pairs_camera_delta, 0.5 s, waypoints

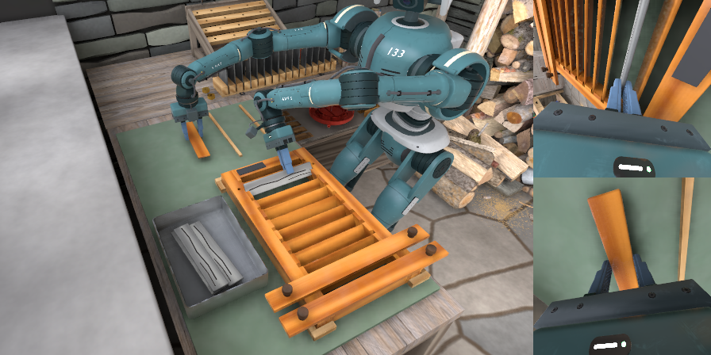R -249 -147 1246, 1 76 65, 91 -27 30, 39. L 63 -23 1061, 30 95 7, -35 4 93, 6. Base. Camera 1544, 0 -76 -66

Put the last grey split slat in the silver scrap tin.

R: position x=+0 y=-36 z=-31 grip=-10 | L: position x=-39 y=-20 z=-40 rotation rx=+0.7 ry=+9.0 rz=+7.8 grip=-6 | base forward=+0 left=+0 turn_left=+0.0
